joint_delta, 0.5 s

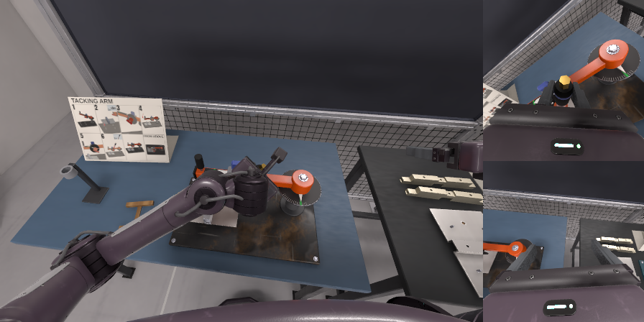R joints 84 130 -65 140 -55 -2 -73, 382 -463 454, 74 -13 -66, -7 -99 11, 110. L joints 37 15 -62 116 -34 -85 -132, 471 -88 300, 72 -22 -66, -61 -65 -45, 34. Torso joints 922. Base. Head -5 50. Camera 130 -10 768, 63 -6 -77, -9 -100 0

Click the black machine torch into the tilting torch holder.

R501502499500501500499500 L577609364497602592543466 B500500500
